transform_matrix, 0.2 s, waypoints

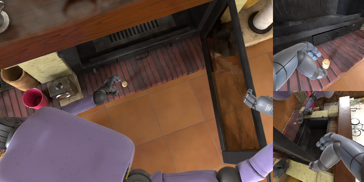R 645 -555 648, 69 10 -71, -13 99 1, 54, tips 17 5 105, 26 75 106, 7 75 106. L 621 19 83, 24 -52 -82, -85 -52 8, 44, tips 17 -10 105, 26 -70 107, 7 -70 107. Camera 299 -204 1615, 21 7 -98, 36 -93 1
right matrix: -0.709 -0.135 0.693 0.645 -0.088 0.991 0.102 -0.555 -0.700 0.011 -0.714 0.648; gripper: 0.054; thumb: 0.017 0.005 0.105; index: 0.026 0.075 0.106; middle: 0.007 0.075 0.106
left matrix: 0.464 -0.853 0.240 0.621 -0.678 -0.516 -0.524 0.019 0.571 0.081 -0.817 0.083; gripper: 0.044; thumb: 0.017 -0.010 0.105; index: 0.026 -0.070 0.107; middle: 0.007 -0.070 0.107

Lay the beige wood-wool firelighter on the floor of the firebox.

right matrix: -0.709 -0.135 0.692 0.646 -0.088 0.991 0.102 -0.555 -0.700 0.011 -0.714 0.648; index: 0.026 0.076 0.106
left matrix: 0.506 -0.810 0.296 0.617 -0.627 -0.581 -0.519 0.014 0.592 0.077 -0.802 0.073; gripper: 0.046; index: 0.026 -0.071 0.107; middle: 0.007 -0.071 0.107
